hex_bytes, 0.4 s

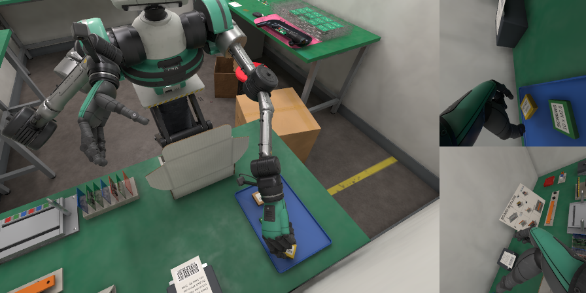R -210 327 292, 70 37 -61, -71 26 -66, 96, tips 15 -12 123, 21 106 124, 4 106 125, -13 107 122, -28 104 102. L 168 639 178, 59 75 -29, 44 1 90, 40, tips 15 -9 124, 15 -83 125, 6 -43 74, -10 -40 66, -21 -39 60. Base. Camera 692, -2 77 63, 100 3 0

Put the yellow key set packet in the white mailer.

8008008008008008000008008008008008008008008008008008008008008008008B07F58C9800800800A4580081880080080980180080080D80080080D7FF80580E800800800
